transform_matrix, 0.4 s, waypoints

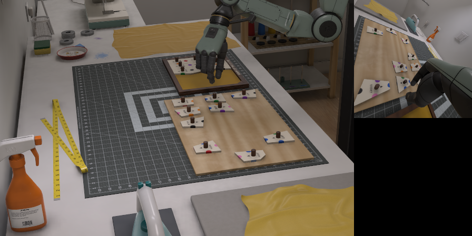R 502 -235 76, 0 -1 -100, 97 26 -1, 11, tips 20 35 149, 21 77 150, 8 52 90, -13 48 79. Base. Camera 1790 1010 795, -60 -67 -44, -73 68 -5
matrix: -0.259 0.966 -0.004 0.502 0.966 0.259 -0.010 -0.235 -0.008 -0.006 -1.000 0.076; gripper: 0.011; thumb: 0.020 0.035 0.149; index: 0.021 0.077 0.150; middle: 0.008 0.052 0.090; ring: -0.013 0.048 0.079
base: 0.000 0.000 0.000

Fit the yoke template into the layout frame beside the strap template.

matrix: -0.576 0.818 0.003 0.528 0.818 0.576 -0.002 -0.214 -0.004 0.001 -1.000 0.071; thumb: 0.020 0.034 0.149; ring: -0.013 0.048 0.080
